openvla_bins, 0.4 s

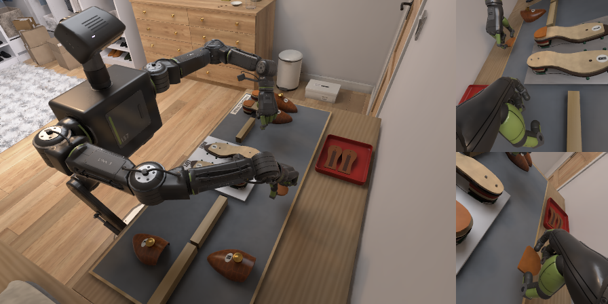R 173 125 881, 15 77 61, 59 -57 57, 28, tips 17 18 108, 16 78 108, 7 45 64, -10 43 57, -22 42 52. L 133 -117 1110, -7 67 74, -12 -74 66, 27, tips 16 -18 106, 16 -76 108, 6 -44 74, -9 -40 66, -22 -39 59. Base. Camera 775, -5 -72 -69

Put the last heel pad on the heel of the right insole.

101 75 161 132 114 119 34 128 128 128 128 128 128 128 128 128 128 128 128 128 128 128 128 128 128 128 128 128 70 128 128 128 128 128 128 128 128 128 128 128 128 128 128 128 128 128 128
